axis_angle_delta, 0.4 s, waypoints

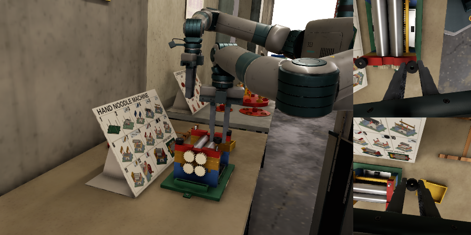R 537 -205 262, 0 0 -100, -51 -86 0, 25. L 503 101 182, -1 0 -100, -93 36 0, 26. Base. Camera 778 923 483, -16 -95 -27, -99 15 5

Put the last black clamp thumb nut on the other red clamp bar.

right position: -0.8 7.8 2.1; rotation: 0.01 0.01 1.00 40.8; gripper: 0.0
left position: 0.0 0.1 0.0; gripper: 0.1
base: 0.0 0.0 0.0
